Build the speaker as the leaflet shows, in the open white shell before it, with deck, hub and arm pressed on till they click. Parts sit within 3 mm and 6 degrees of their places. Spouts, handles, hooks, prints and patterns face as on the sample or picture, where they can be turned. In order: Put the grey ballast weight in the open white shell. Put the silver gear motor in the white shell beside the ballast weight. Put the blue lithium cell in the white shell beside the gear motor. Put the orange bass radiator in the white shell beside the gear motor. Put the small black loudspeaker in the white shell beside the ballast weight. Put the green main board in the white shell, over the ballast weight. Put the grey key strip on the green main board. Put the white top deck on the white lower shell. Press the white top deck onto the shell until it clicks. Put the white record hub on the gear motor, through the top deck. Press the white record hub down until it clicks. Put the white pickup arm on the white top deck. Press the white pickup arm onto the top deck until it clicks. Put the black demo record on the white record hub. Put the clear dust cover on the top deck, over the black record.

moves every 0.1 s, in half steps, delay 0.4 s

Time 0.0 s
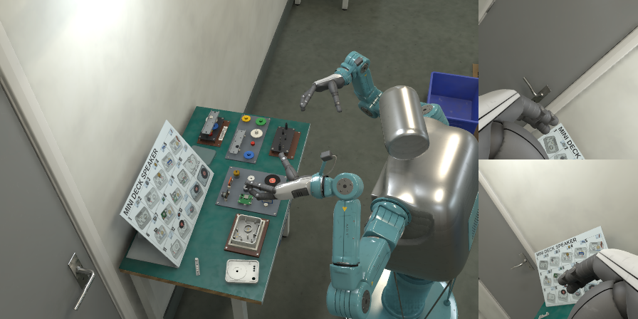C549 R549808576483529406401499517096t515488623i521606624m504606625e608861635 L501771478440513579576476561096t515512623i521394624m504394625e550811406

hold
R500498500 L500498500
R503490499e509484505 L503490499e505488498
R503480499e517470506 L503478497e513476494
R503468499e522460504 L505468498e515466493
R503462499e521454501 L503462499e518458492
R502456501e519448500 L500456500500500500500e520450492
R500448500e515442501 L503448499e524442494
R501448498501500503500e513444498 L503450499e522444493
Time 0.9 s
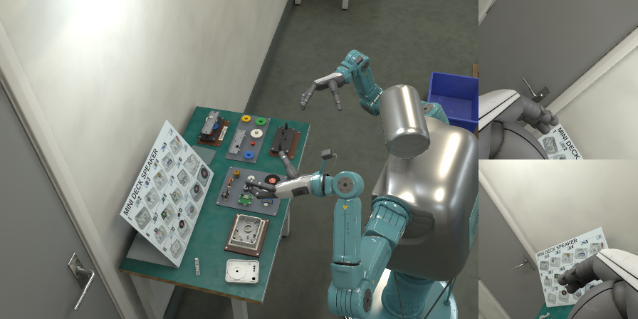C549 R549805576483529406401499517096t515488623i521606624m504606625e610858636 L501769478440513579576476561096t515512623i521394624m504394625e551808405

R500456500e514452496 L500456500e519448494
R500460500e515456495 L498460499e517452493
R500460500e515454495 L500460500e517452493
R500458500e514452496 L502458501e517450493
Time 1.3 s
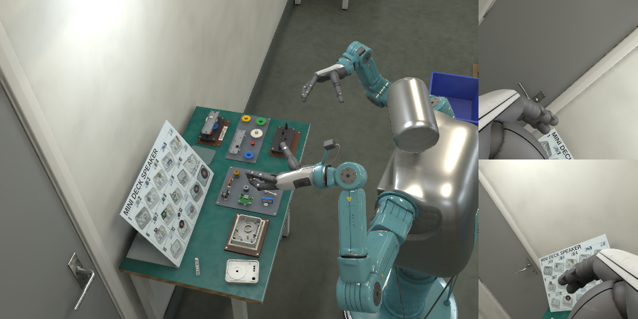C549 R550796575484529406401499517096t515488623i521606624m504606625e613846636 L502759478440513579576476561096t515512623i521394624m504394625e555797404

R500460500e512454496 L500460500e515452495
R499462502e513456494 L500462500e515454495
R500460500e513454494 L500460500e515450495
R500456500e510450495 L500456500e517446495
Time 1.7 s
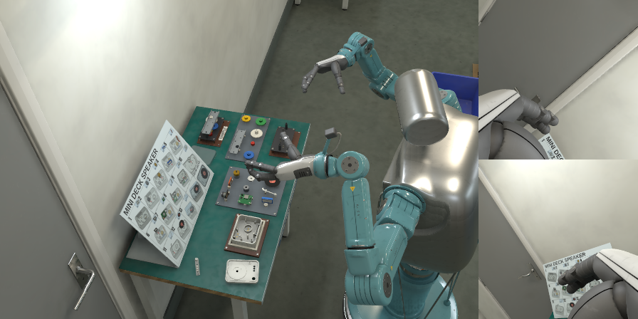C549 R550785575483529406401498517096t515488623i521606624m504606625e617833635 L502748478440513579576476561096t515512623i521394624m504394625e560783402

R500458500e510452495 L500458500e515448495
R499458502e510452495 L497458501e514448496
R500460500e510454495 L497460501e512450496
R498458499e510452495 L500458500e514450496
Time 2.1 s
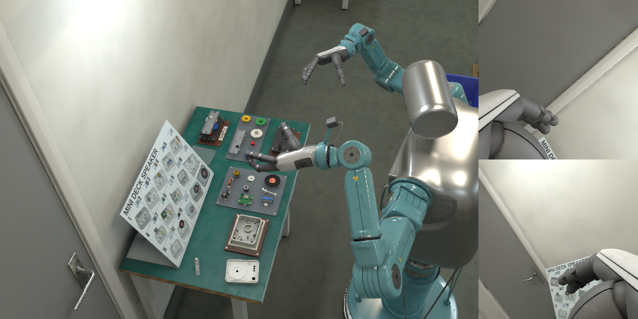C549 R550776575483529406401498517096t515488623i521606624m504606625e619823634 L502740478440513579576476561096t515512623i521394624m504394625e563772401

R498458499e508452496 L500456500e514448496
R500460500e508454496 L500460500e512450496
R499462502e510456495 L499462502e512452496
R499458502e510452497 L498458499e511448498
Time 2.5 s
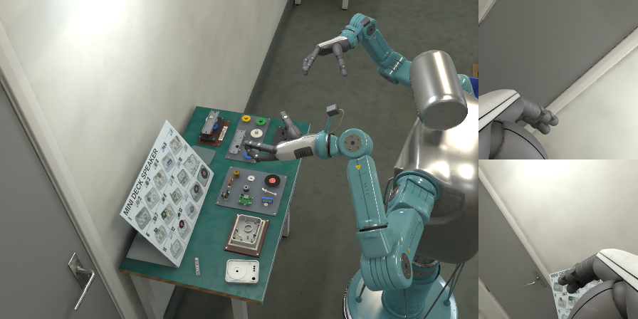C549 R550768575483529406401498517096t515488623i521606624m504606625e621816633 L502732478440513579576476561096t515512623i521394624m504394625e565764400

R500458500499500497500e508452496 L498458499e511450498
R500460500e508454496 L499460502e511450498
R498460499e508454496 L499460502e511450498
R497460501e508454496 L499458502e511450498
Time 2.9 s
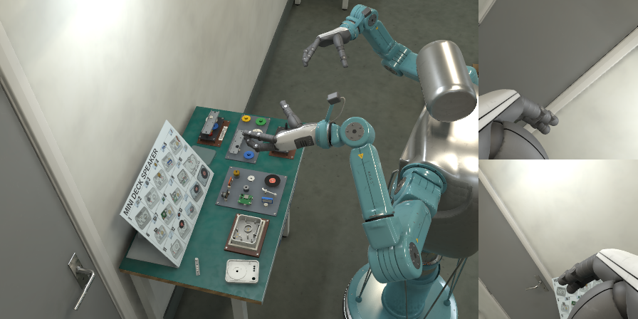C549 R549760576483529406401498517096t515488623i521606624m504606625e623806632 L502723478440513579576476561096t515512623i521394624m504394625e568753400

R499460502e509454499 L498460499e509450499
R499464502e511458498 L498466499e507454498
R500472500e513464498 L497472501e506460496
R498482499e511474500 L499482502e505472498
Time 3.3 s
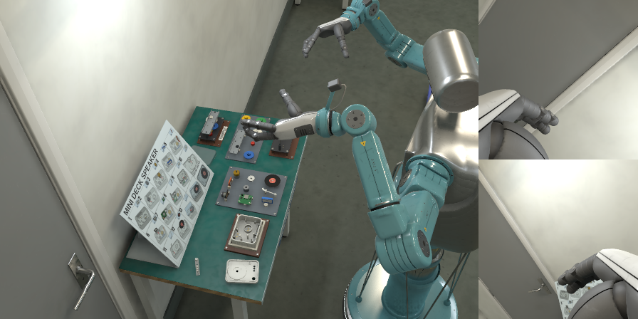C549 R549750575484529406401499517096t515488623i521606624m504606625e624793632 L502713478440513579576476561096t515512623i521394624m504394625e571739399

Re506486502
hold
L498498499
R500498500
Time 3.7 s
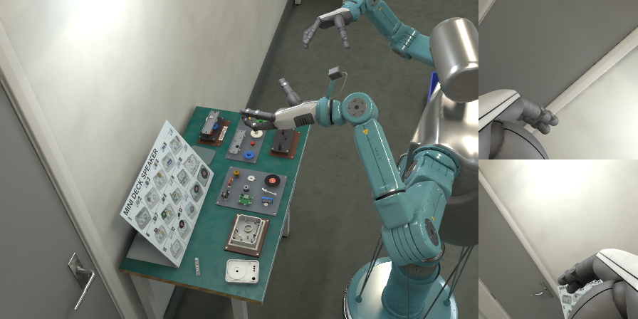C549 R549743576484529406401499517096t515488623i521606624m504606625e627786631 L501706478440513579576476561096t515512623i521394624m504394625e573731399

hold
hold
B502501504
B507503513
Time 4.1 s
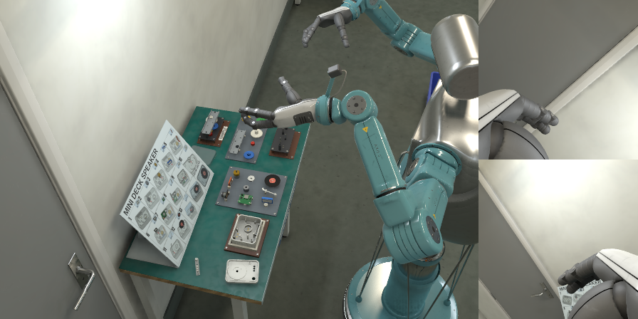C549 R549743576484529406401499517096t515488623i521606624m504606625e627785631 L501706478440513579576476561096t515512623i521394624m504394625e573731399

B513505525
B519508536
B525511546
B529514555
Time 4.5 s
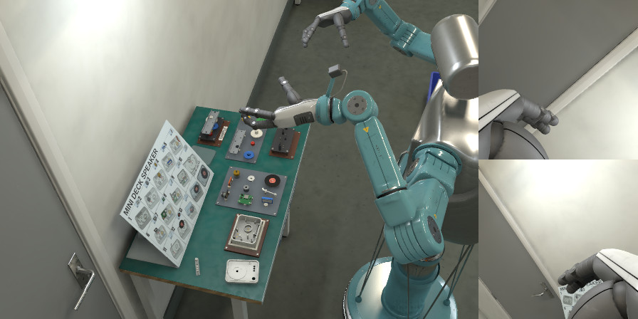C549 R548742575484529405401499516096t515488623i521606624m504606625e626785631 L501706477440513579575476562096t515512623i521394624m504394625e573731398

B533516563
B536517569
B538518574
B539519576
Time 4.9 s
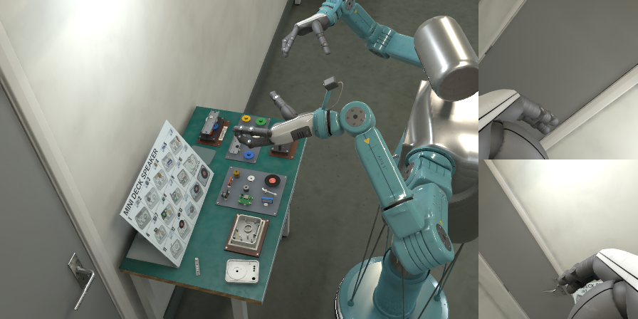C549 R531743564496529404400499504096t515488623i521606624m504606625e605785630 L496706461431513571567476570096t515512623i521394624m504394625e576731393

B539519576
B538519575
B537518572
B535516567
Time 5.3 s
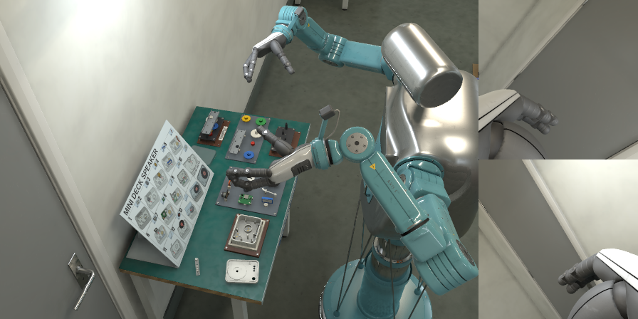C549 R503743540517529406402499482096t515488623i521606624m504606625e563785621 L491706432417513554550476583096t515512623i521394624m504394625e584731382

B531514560
B527513552
B522510543
B517507533
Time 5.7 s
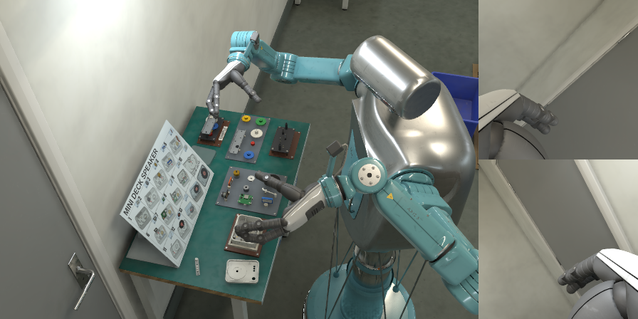C549 R481743508538529412408499460096t515488623i521606624m504606625e521785600 L494706400407513534530476592096t515512623i521394624m504394625e596731373

B511505521
B505502509
hold
hold
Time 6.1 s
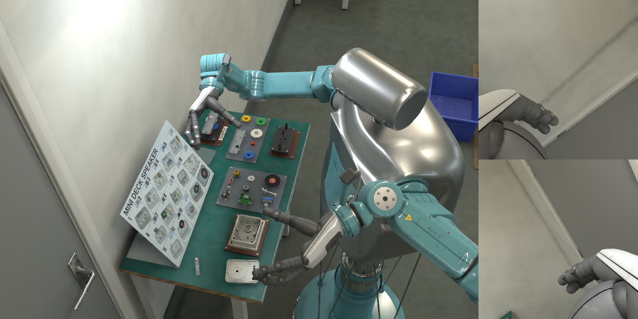C549 R470743483552529419416499446096t515488623i521606624m504606625e490785577 L500706378403513519515476596096t515512623i521394624m504394625e607731368

hold
hold
hold
hold
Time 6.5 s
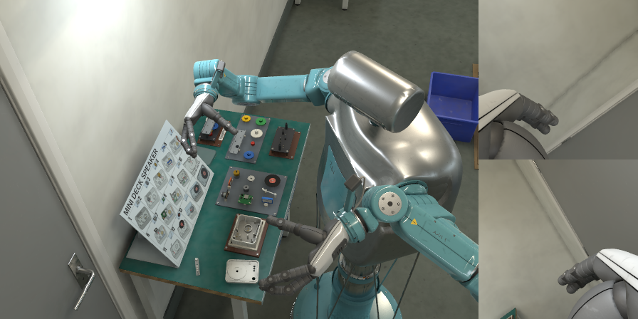C549 R469742480553529420417499445096t515488623i521606624m504606625e488785574 L501706377402513517514476596096t515512623i521394624m504394625e608731368

hold
hold
Ri498500500m500487500
Ri496500500m500461491
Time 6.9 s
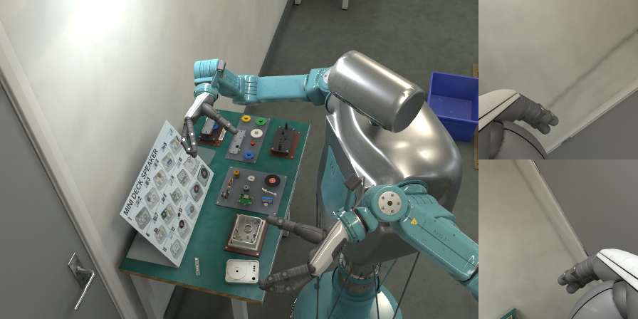C549 R469743481553529420417499445096t515488623i521606624m504606625e488785575 L501706377402513517514476596096t515512623i521394624m504394625e608731368

Ri495500500m501443468
Rm502452453
Ri498500500m502475459
hold
Rm501499492
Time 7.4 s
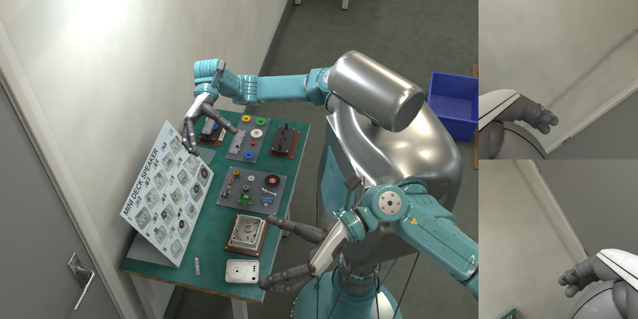C549 R469743480553529420417499445095t515488623i519606624m504591625e488785575 L501706377402513517514476596096t515512623i521394624m504394625e608731368

hold
Rm500500499
Le508490507
Le516484514
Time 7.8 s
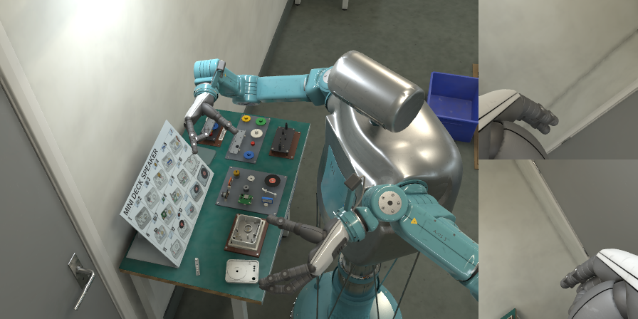C549 R469743481553529420417499445071t515488623i516605624m506544576e488785575 L501706377402513517514476596096t515512623i521394624m504394625e608731368

Le517482517
Re503480522
Re506460543
Re509448552
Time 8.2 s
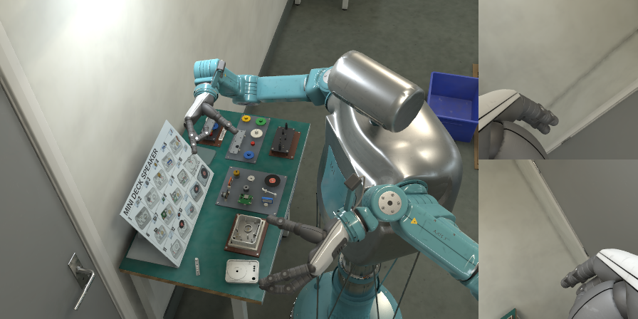C549 R469742480553529420417499445072t515488623i516605624m506544574e488785575 L501706377402513517514476596096t515512623i521394624m504394625e609729369

Re509448546
Re511448540
Re511450534
Re513450530
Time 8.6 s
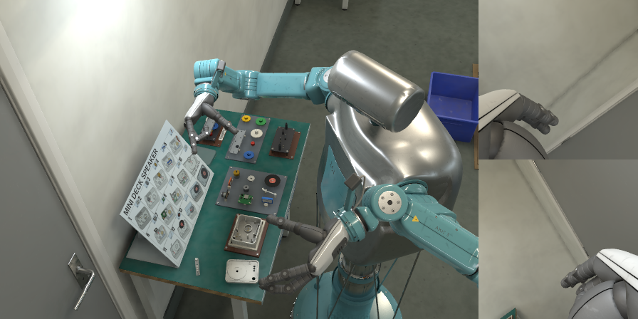C549 R469742480553529420417499445072t515488623i516605624m506544574e489781579 L501706377402513517514476596096t515512623i521394624m504394625e611728370

Re512452526
Rt500502500i499499500e512456521 L500502500
R501506504498500495500t500507501i499493501 L498516495500502494500
R499512508491500488500t500512501i500489501 L495534490500504487500e492520487
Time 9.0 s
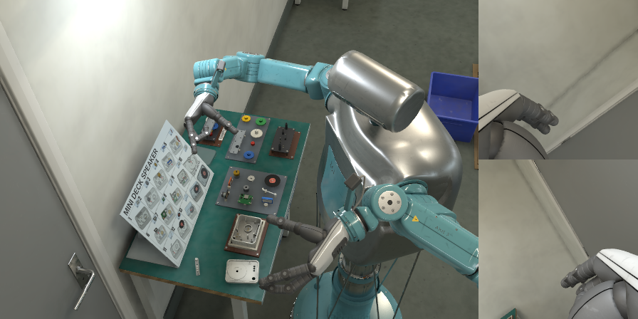C549 R469743480553529420417499445072t515488623i516605624m506544574e492768589 L501706377402513517514476596096t515512623i521394624m504394625e611728370

R500522511486500480500t500515501i500486501e513524517 L492560487500506481500
R501528515482500472500t500514500i500486500 L488582485499510474500
R502532518481500470500t500513500i500487500 L488594487498514470500
R502532518479500469500t500514500i500487500 L486598491500518470500
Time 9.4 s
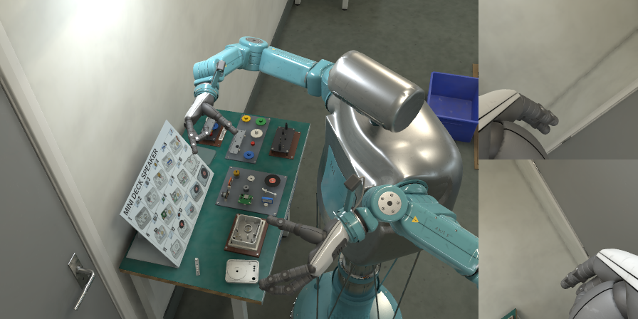C549 R469743481553527420417500445068t515490623i515603624m506544574e493762592 L501707376403515517514476596096t515512623i521394624m504394625e611728370

R502532518479500469500t500515500i500487500 L487598495501520473500
R503532516480498467500t500508500i500492500 L485598501501524475500
R503532516482498468500t501510499i501490499m500500499 L485596505500526477500
R505530517482498468500t500497500i500499500m499500500 L486596510499528478500
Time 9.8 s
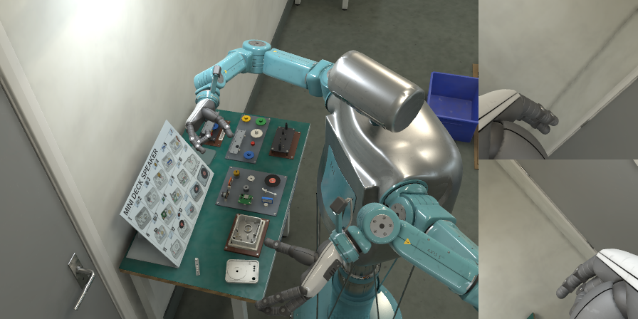C549 R470748484556508418417508444042t515507624i515585625m506544574e497769596 L499724374408531524516474595096t515512623i521394624m504394625e608736365

R505530517480498467500t500502500i500498500m499500500 L485594514499528478500
R503530516480498467500t500510498i501489498m500500499 L486592516498530480500
R505532517482496468500t503532490i504469489m501500497 L486590521500532483500
R505532515481496470500t499500500i499501500m501500500 L486590522501532485500e462588495
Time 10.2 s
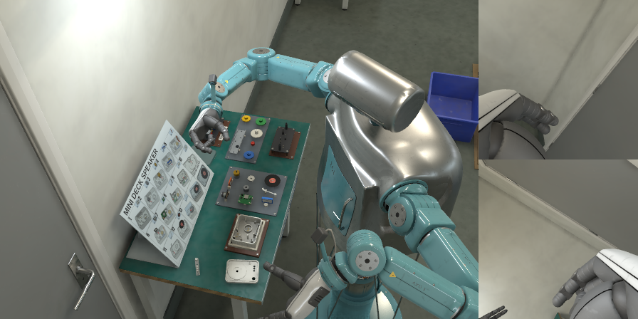C549 R470754488555480419421520442020t516522624i516571625m506543574e502782600 L496748375423549541529469591096t515512623i521394624m504394625e602752360

R505530515479496469500t499491502i498511503 L487588525500532487500e462582499
R506530513480496467500 L487586531500534489500
R505528515482496468500 L488582534499534491500
R505528515482494468500 L488578534500534494500
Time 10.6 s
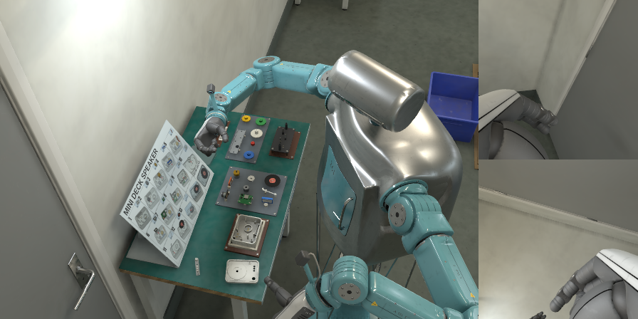C549 R471759491549459423427529438005t516532622i517560623m506543573e507790600 L494765379439558555542465584096t515512623i521394624m504394625e599761359

R506528513482494468500 L487578536499534496500
R506530513482496468500e534536493 L488576538499536496500
R506528513479496469500e536534494 L490572541501536498500
R507528515479494469500e536536489 L490570541501534498500
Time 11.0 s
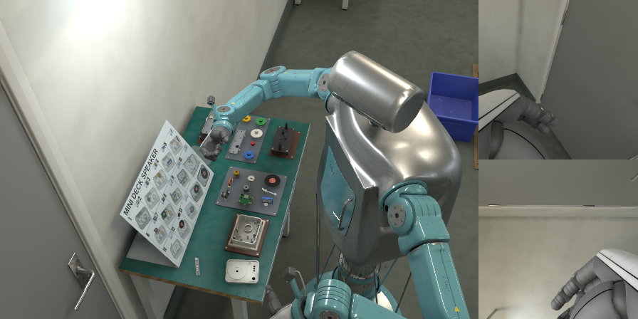C549 R472765495537436433438536430018t515523624i515570625m507543574e515802599 L492786386462562568561461569096t515512623i521394624m504394625e591778359

R506528513481494470500 L492570542500534500500
R506528513481494470500 L491566543501536503500
R508526513479494469500 L492564546501536503500
R508526513479494469500 L494564547501534504500
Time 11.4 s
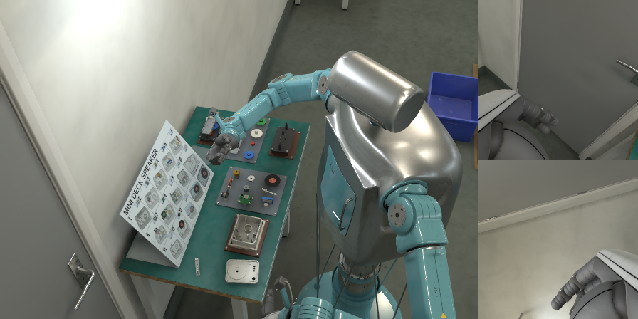C549 R472770498525421443448539424019t515522624i515570626m507543574e521808598 L490800394480562575574459553096t515512623i521394624m504394625e587785361

R506526513479494469500 L494562547501534504500
R506526513479492469500 L494560547502534505500
R508526513479492469500 L494556547504534508500
R508526513479494469500 L496556547503534510500
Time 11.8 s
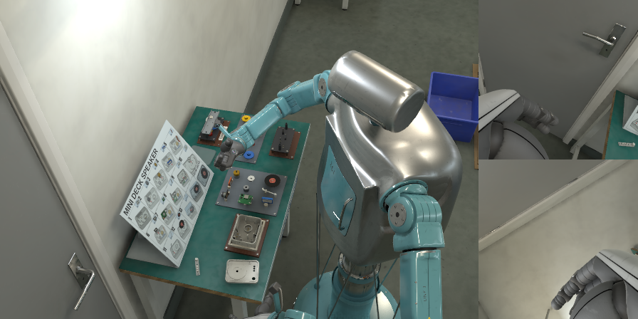C549 R473776502505409458462537415019t515522624i515570626m507543574e531817596 L489816405502562579587460529096t515512623i521394624m504394625e580797366

R508524513478494471500 L497554550501534509500
R506524513478494471500e532512494 L497552550503534510500
R506524513478492471500e532510494 L498550548502534511500
R506524513478492471500e534512493 L500550549504534512500
